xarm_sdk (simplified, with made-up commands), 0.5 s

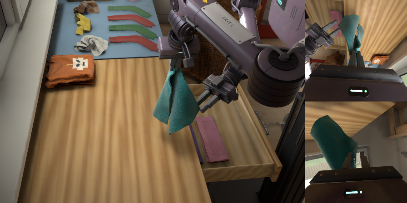R 352 14 967, 80 50 -35, -49 86 10, 24. L 449 0 1127, 0 -37 -93, 100 0 0, 3. Base. Camera 645 842 1717, -12 -75 -65, -99 13 3
right.set_servo_cartesian([351.6, 14.0, 966.5, 163.7, 68.6, -165.5])
right.set_gripper_position(185)
left.set_servo_cartesian([449.3, -0.4, 1127.4, -179.8, 22.0, 90.3])
left.set_gripper_position(22)
base.move(0.0, 0.0, 0.0)

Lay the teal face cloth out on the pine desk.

right.set_servo_cartesian([362.5, 22.1, 962.1, 163.7, 68.5, -165.5])
left.set_servo_cartesian([449.7, -0.3, 1127.3, -179.8, 21.9, 90.4])
left.set_gripper_position(7)
base.move(0.1, 0.1, 0.0)
